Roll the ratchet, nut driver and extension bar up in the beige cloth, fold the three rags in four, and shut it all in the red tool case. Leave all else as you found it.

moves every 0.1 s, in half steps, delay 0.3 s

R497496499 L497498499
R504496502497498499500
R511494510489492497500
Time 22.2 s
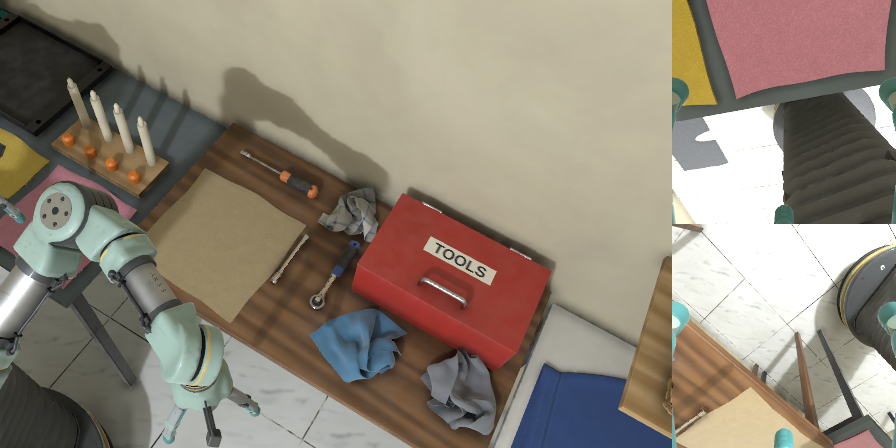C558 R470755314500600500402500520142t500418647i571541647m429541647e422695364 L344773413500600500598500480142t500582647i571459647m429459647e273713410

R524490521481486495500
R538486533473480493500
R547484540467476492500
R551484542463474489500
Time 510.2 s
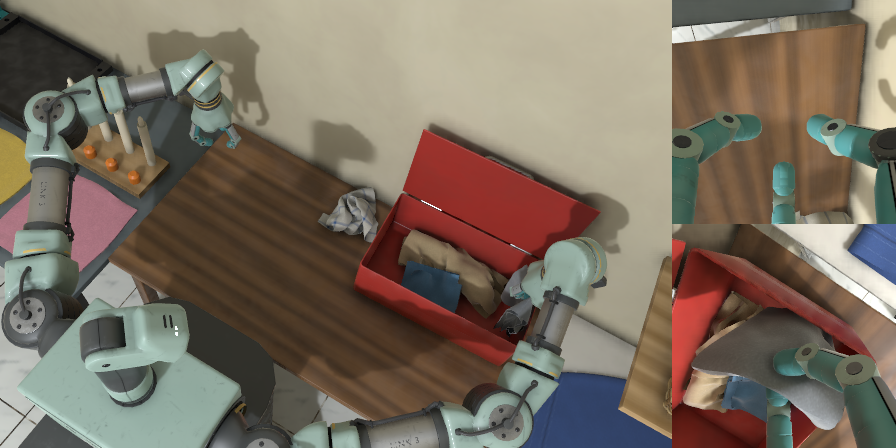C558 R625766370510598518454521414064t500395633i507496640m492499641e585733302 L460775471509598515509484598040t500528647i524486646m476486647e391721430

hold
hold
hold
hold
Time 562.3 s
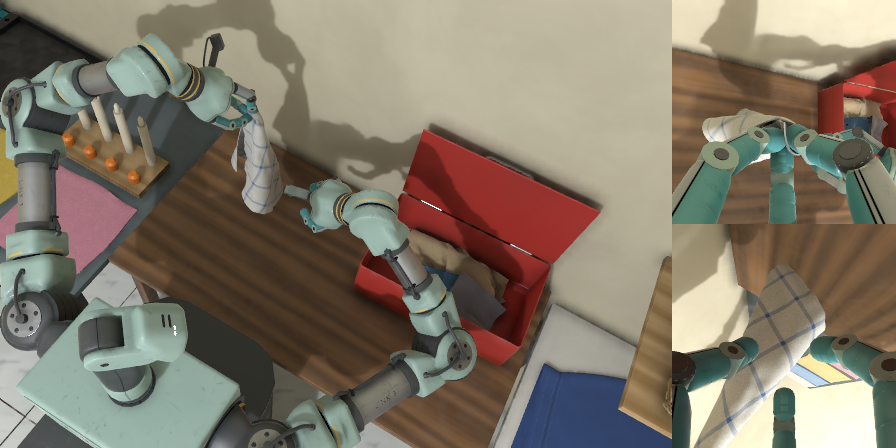C558 R509752415451566557432512428044t500470646i527515646m474515646e573752335 L479715439555577533581441502000t500509648i505496647m495495648e389708425

R494514494501496509500 L498492501521530524500
R495514496501494509500 L498492501521530524500
R495516496498494508500 L501492502522530526500
R495516496498496508500 L501492502524530525500
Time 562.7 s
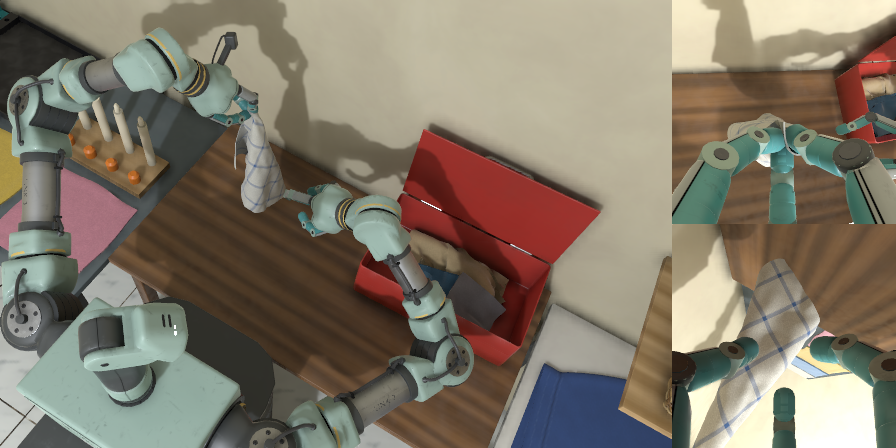C558 R508755415446563556434509426044t500470646i527515646m474515646e573757334 L479714439550579534587455479000t500509648i505496647m495495648e393706425

R495514496501496509500 L501492502523530523500
R495514496501496509500 L498492501523530523500
R494514494501496509500 L498492501521530524500
R495514496500496507500 L498492501520528523500
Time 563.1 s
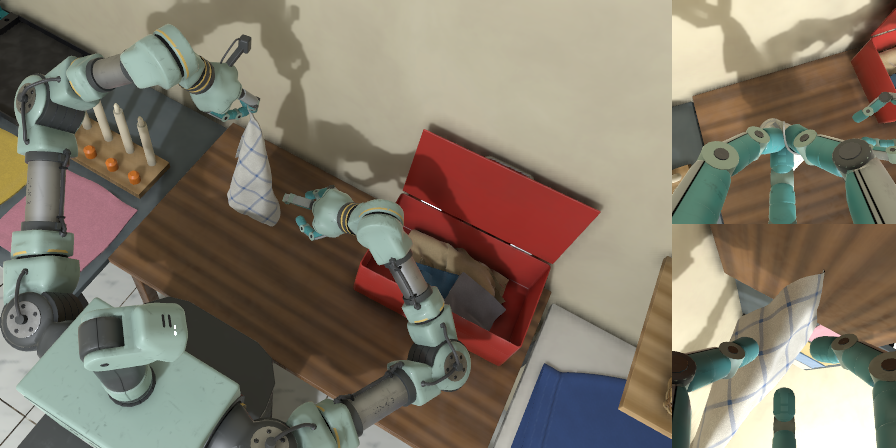C558 R507758414441561553436505424044t500470646i527515646m474515646e572761333 L479713440544582537586472458000t500509648i505496647m495495648e396704425

R497512495500496507500 L498492501518524519500i479513484
R498508497 L499494498514518515500
R498504497500498504500 L499496498511512510500
R498502497 L499496498
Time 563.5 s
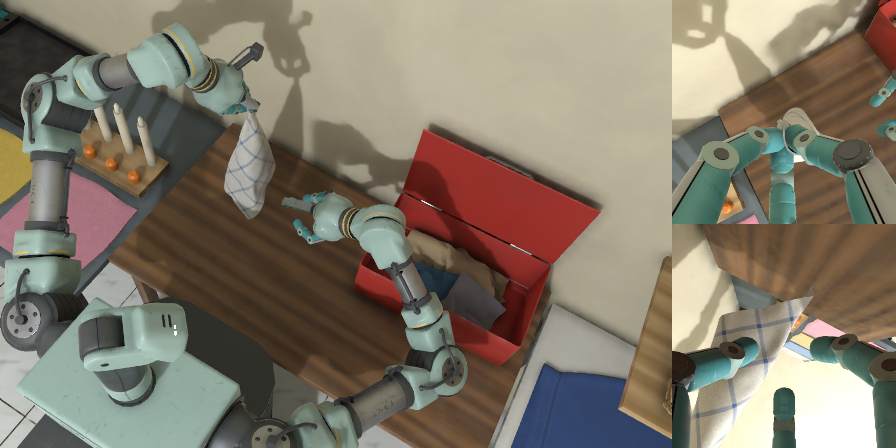C558 R506761414437557552437502422044t500470646i527515646m474515646e572765332 L479712441539583540580490441000t500509648i505496647m495495648e399703424

hold
hold
hold
hold
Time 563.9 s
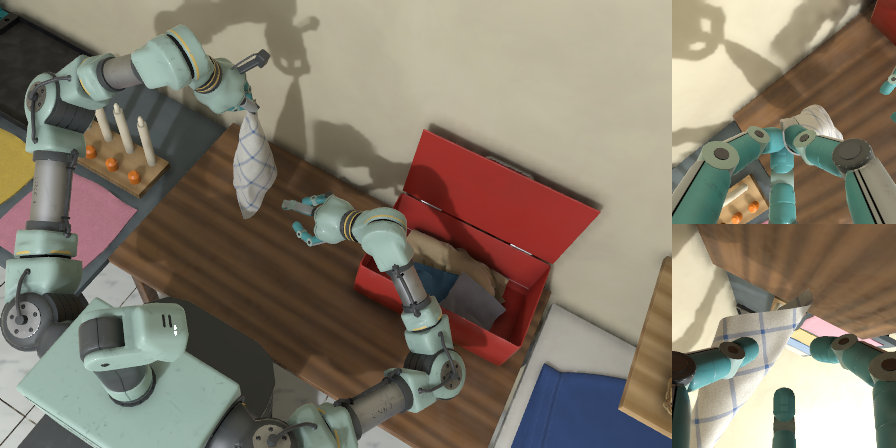C558 R506762414435556551438500421044t500470646i527515646m474515646e572767331 L479712441537583542576498435000t500509648i505496647m495495648e400703424

hold
L495498499
hold
hold
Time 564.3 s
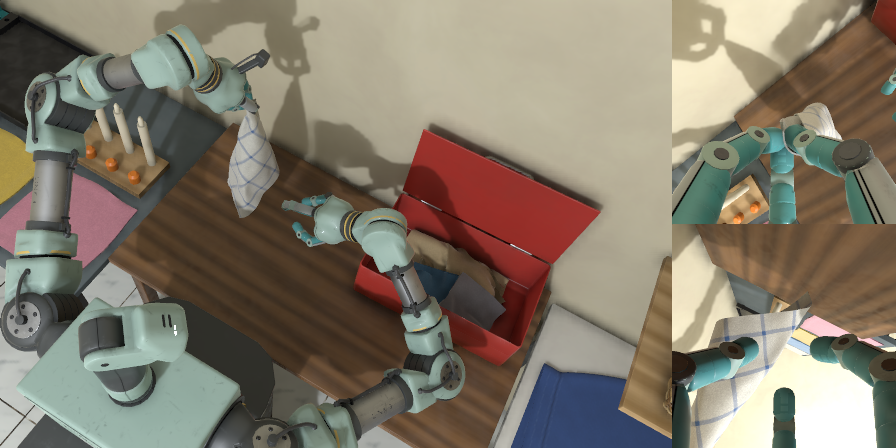C558 R506762413435556551438500421044t500470646i527515646m474515646e572767331 L479712441537583542576498435000t500509648i505496647m495495648e400703424

hold
hold
hold
hold
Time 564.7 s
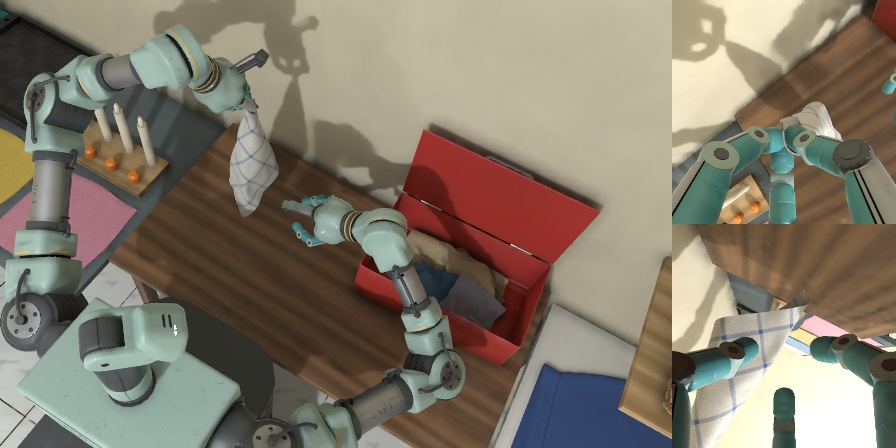C558 R506762413435556551438500421044t500470646i527515646m474515646e572767331 L478712441537583542576498435000t500509648i505496647m495495648e400703424

hold
hold
hold
hold
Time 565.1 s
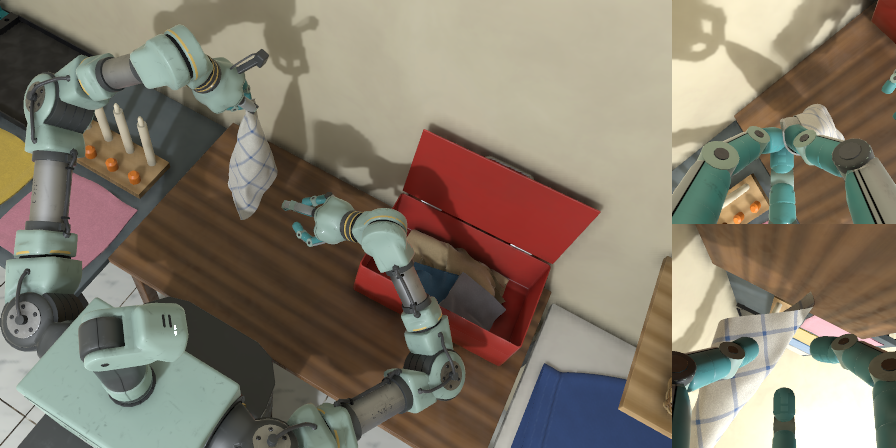C558 R506762413435556551438500421044t500470646i527515646m474515646e572767331 L478712441537583542576498435000t500509648i505496647m495495648e400703424

hold
hold
hold
hold
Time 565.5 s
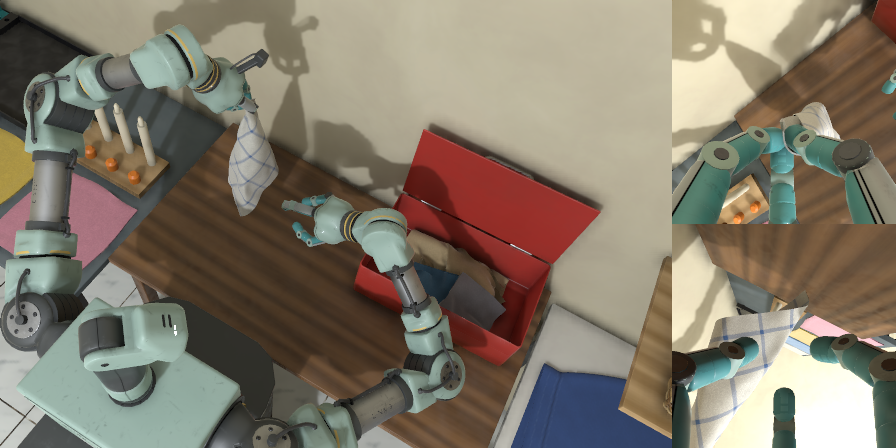C558 R506762413435556551438500421044t500470646i527515646m474515646e572767331 L478712441537583542576498435000t500509648i505496647m495495648e400703424

hold
hold
hold
hold
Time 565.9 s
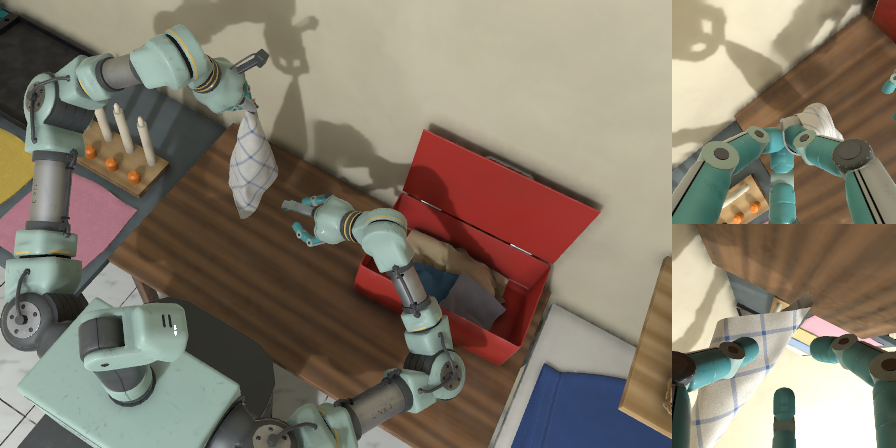C558 R506762413435556551438500421044t500470646i527515646m474515646e572767331 L478712441537583542576498435000t500509648i505496647m495495648e400703424

hold
hold
hold
hold
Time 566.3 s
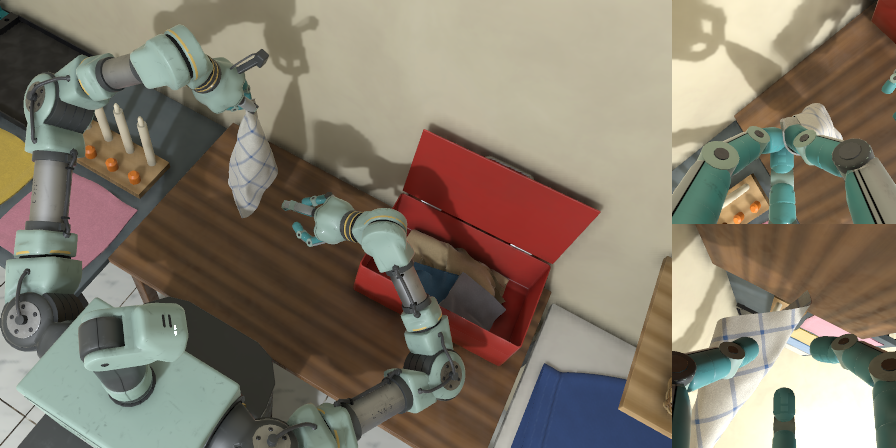C558 R506762413435556551438500421044t500470646i527515646m474515646e572767331 L478712441537583542576498435000t500509648i505496647m495495648e400703424

hold
hold
hold
hold
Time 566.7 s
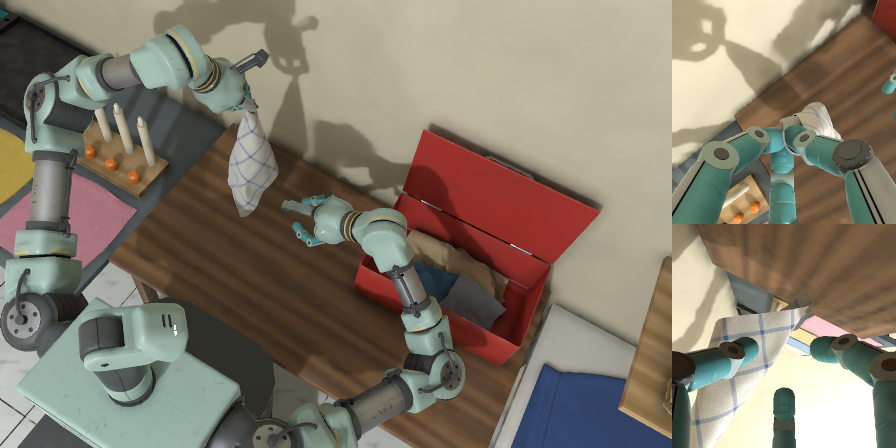C558 R506762413435556551438500421044t500470646i527515646m474515646e572767331 L478712441537583542576498435000t500509648i505496647m495495648e400703424

hold
hold
hold
hold
hold
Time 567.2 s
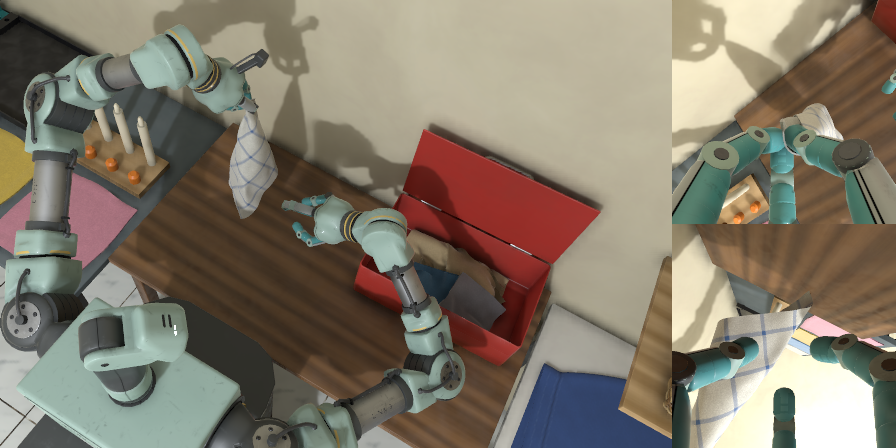C558 R506762413435556551438500421044t500470646i527515646m474515646e572767331 L478712441537583542576498435000t500509648i505496647m495495648e400703424

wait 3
L499496498497498499500
R496496498 L499496498496494498500
R496496498500502500500 L501496497492484495500
R497496495 L502498496490476492500
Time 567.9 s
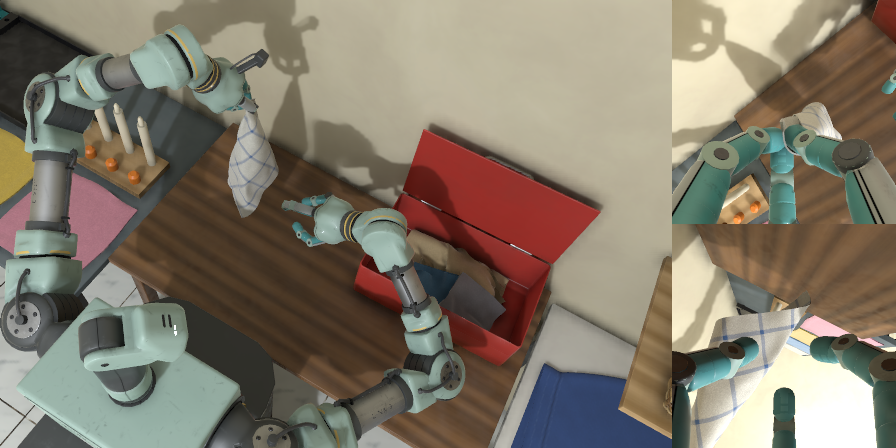C558 R506762413435556551438500421044t500470646i527515646m474515646e572767331 L478712441537583542576498435000t500509648i505496647m495495648e400703424

R497496495500504500500 L502496496486468488500
R497494495500504500500 L502496496485464486500
R496494493500504500500 L502496496482462485500
R496494493501504502500 L501496497482460485500
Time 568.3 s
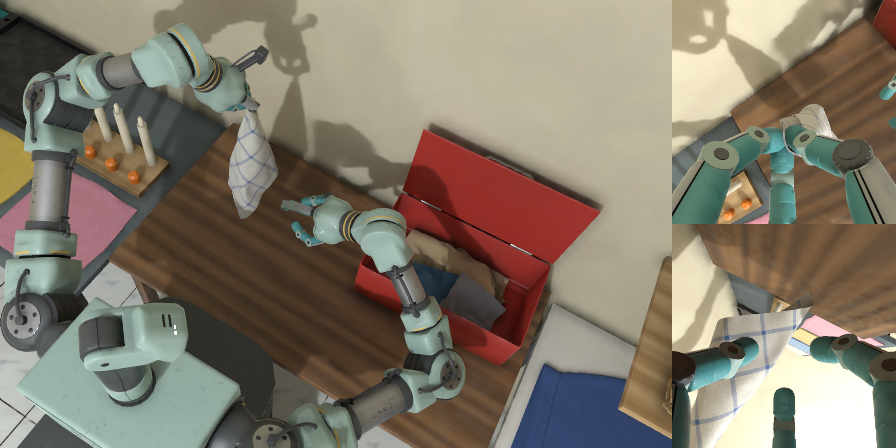C558 R506762413435556552438500422044t500470646i527515646m474515646e572767331 L479712441536584542582493443000t500509648i505496647m495495648e400701423

R496494493503504501500 L502496496482460485500
R497496495503506501500 L502496496482460485500
R497494495 L502496496482460485500
R497494495500504500500 L502496496482460485500
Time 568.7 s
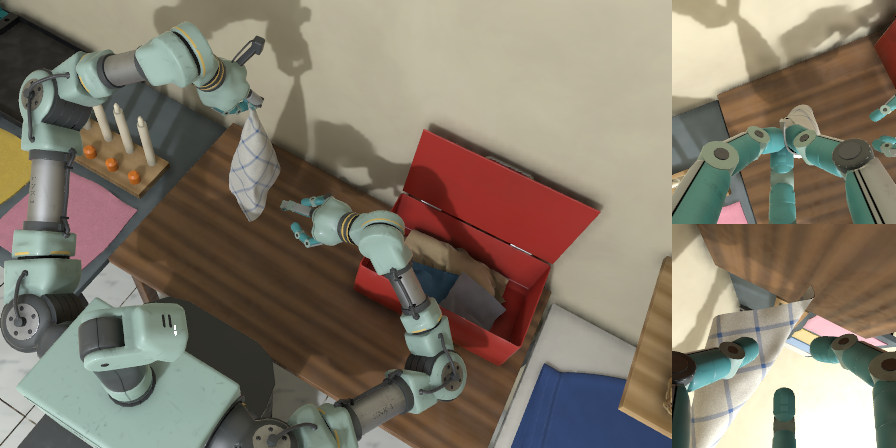C558 R505761413436555554436500423044t500470646i527515646m474515646e572767330 L479712441534585541592480465000t500509648i505496647m495495648e400698421

R497494495500504500500 L503496498484460484500
R496494493500504500500 L503498498484460484500
R496496493500504500500 L501496497484460484500
R496494493500504500500 L501496497482462485500
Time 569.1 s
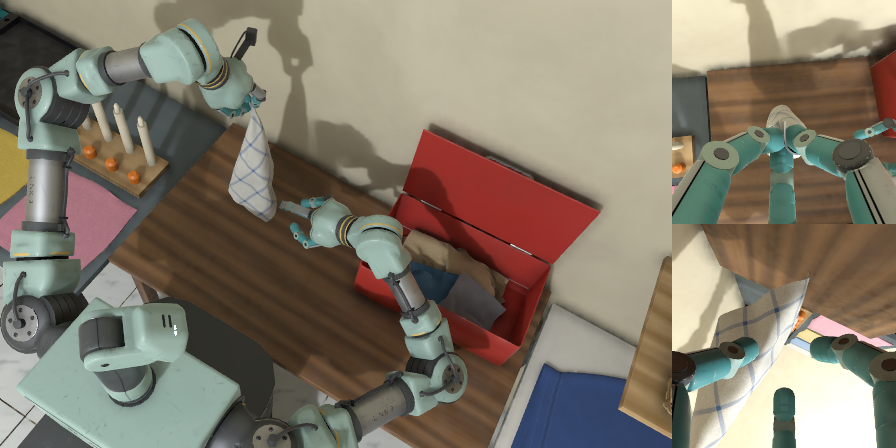C558 R505761412438555556434500425044t500470646i527515646m474515646e573767329 L480711441532586539595470490000t500509648i505496647m495495648e400694420

R497494495500504500500 L501496497482462485500
R495494496501504502500 L503496498482460485500
R494496494501504502500 L502496496484460484500
R494496494500504500500 L502496496484458484500
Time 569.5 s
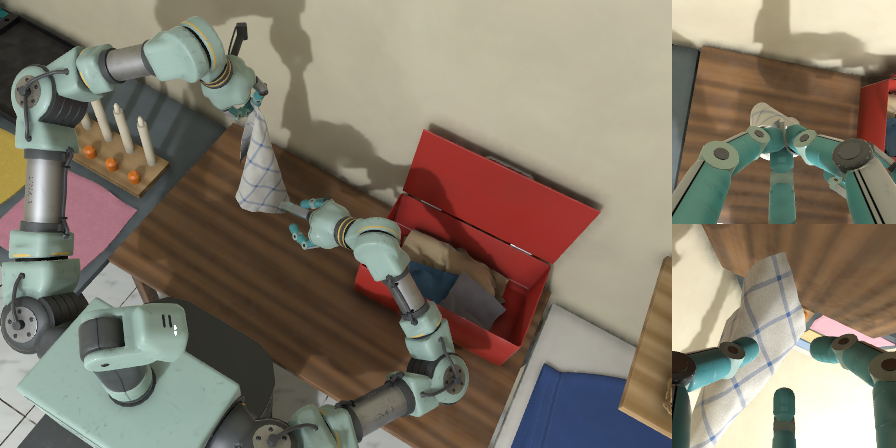C558 R505760411439555557432500427044t500470646i527515646m474515646e573766329 L481711441531587538591461516000t500509648i505496647m495495648e400692418

R496494493500504500500 L502496496485458486500
R495494496500504500500 L502496496485458486500
R494496494500504500500 L502498499486460488500
R494496494500506500500 L503496498486460485500
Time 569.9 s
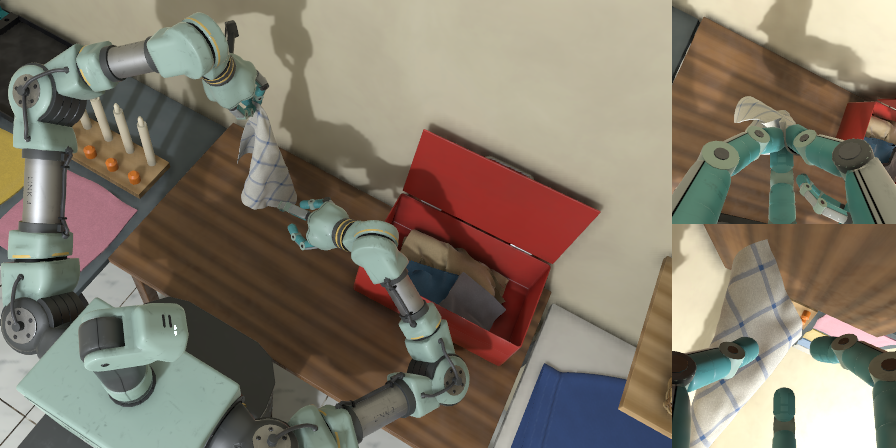C558 R504760411440554559430500429044t500470646i527515646m474515646e573766329 L481711440530588536580456541000t500509648i505496647m495495648e401689416

R494494494 L502498499487458487500
R495494496500504500500 L501496497487460487500
L501496497490472492500
R496498498
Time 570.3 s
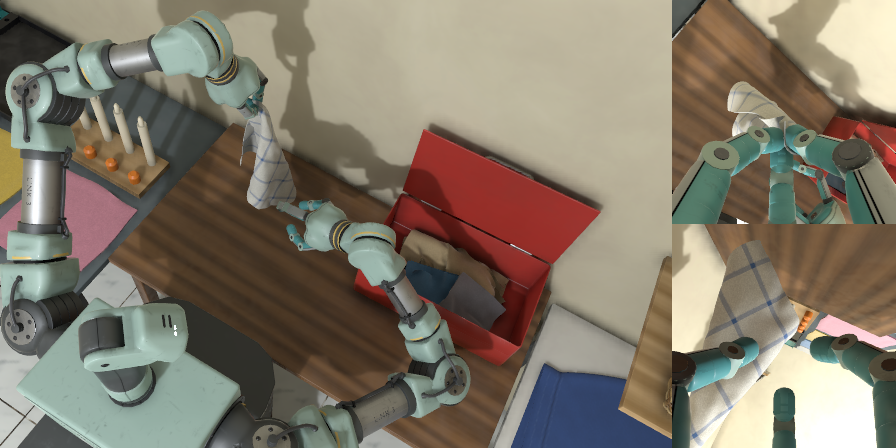C558 R504759410442554561428500431044t500470646i527515646m474515646e574766328 L482711440528589535563455563000t500509648i505496647m495495648e401686414

hold
hold
hold
hold
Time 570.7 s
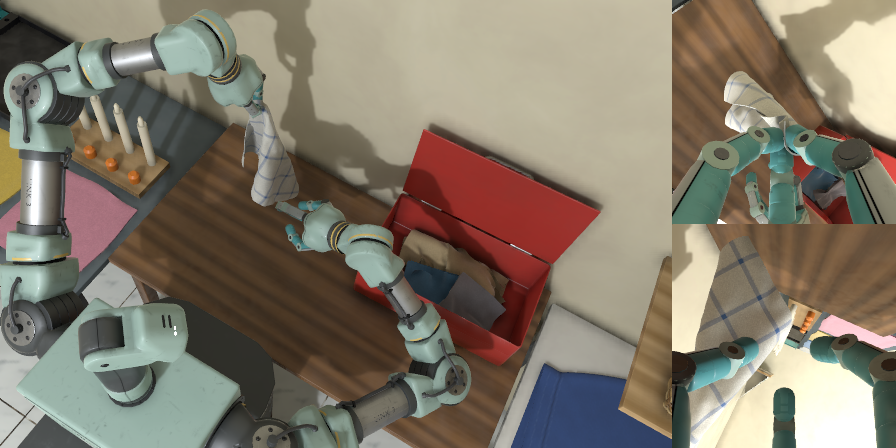C558 R503759410443554561427500432044t500470646i527515646m474515646e574765328 L482711440527590535550456574000t500509648i505496647m495495648e402685413

hold
hold
R497498499
hold
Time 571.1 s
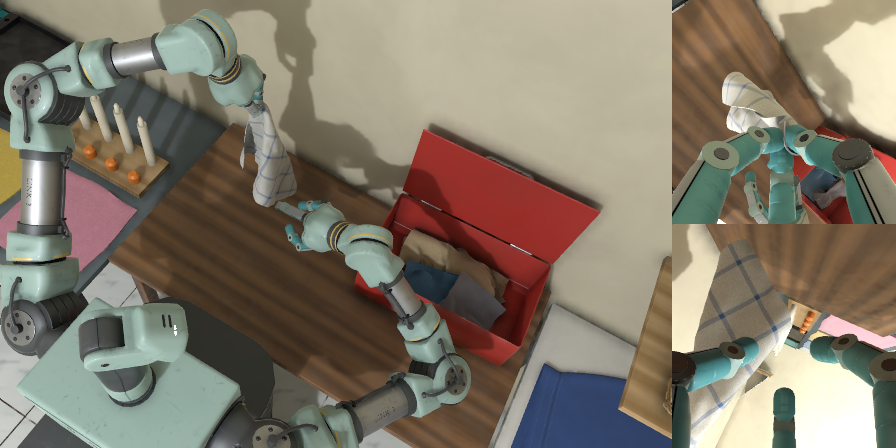C558 R503759410443554561427500432044t500470646i527515646m474515646e574765328 L482711440527590535550456574000t500509648i505496647m495495648e402685413

hold
R496496498500502500500 L498498497494486494500
R495494496500504500500 L501498497489472490500
R494494494 L501496497487460487500
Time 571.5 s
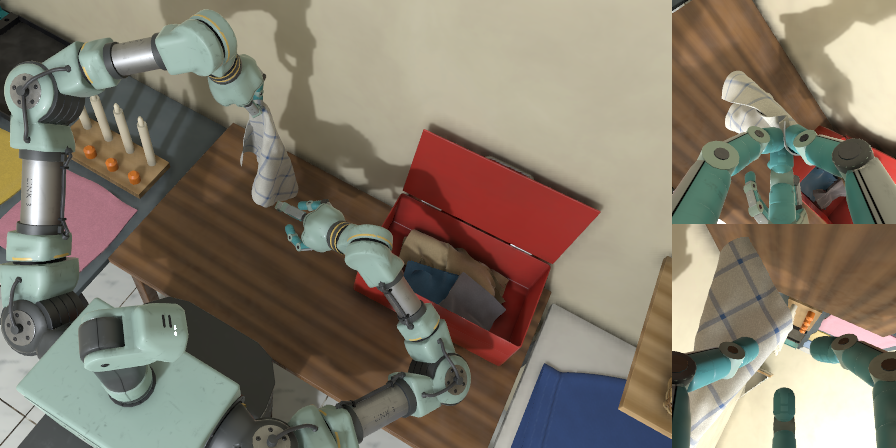C558 R503759410443554561427500432044t500470646i527515646m474515646e573765329 L482711440527590535550456574000t500509648i505496647m495495648e402685413

R494494494502504499500 L502496496487458487500
R495496496502504499500 L502496496487458487500
R495494496500506500500 L502496496485458486500
R494494494 L502496499485458486500
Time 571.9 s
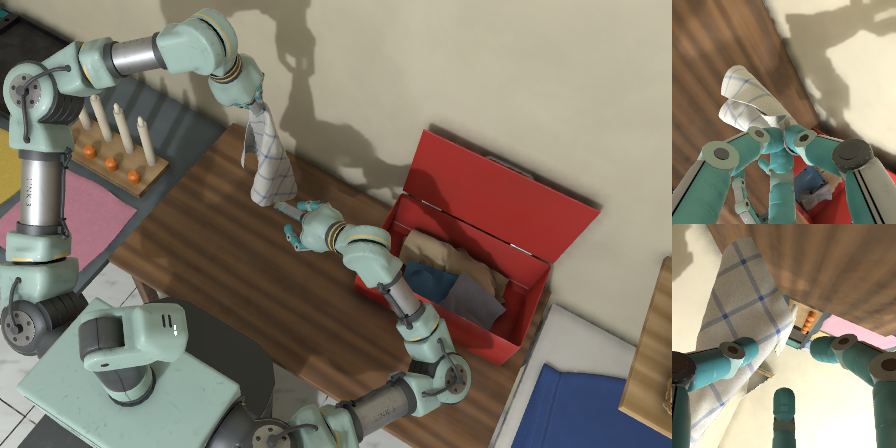C558 R502759410444555562426500433044t500470646i527515646m474515646e574765329 L483711440526590534535458584000t500508648i505496647m495495648e402683412

R494494494500504500500 L502496499486458485500
R494496494502504499500 L503498498487458487500
R494496497502504499500 L502496496487458487500
R494496497500504500500 L502496496487458487500
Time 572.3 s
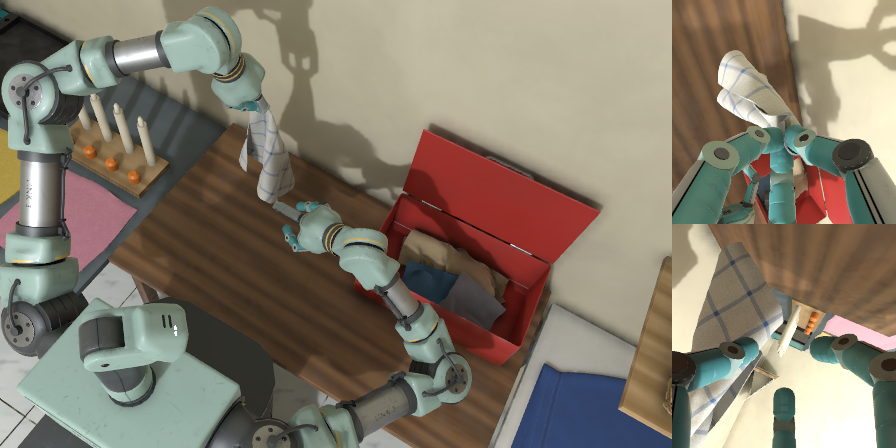C558 R502758409445554564424500435044t500470646i527515646m474515646e574764329 L483711440525591533510464593000t500508648i505496647m495495648e403681410

R494494497500504500500 L501496497487458487500
R494496497500504500500 L501498497489458486500
R492496495500504500500 L501498497490456487500
R492496495 L502496496490456487500
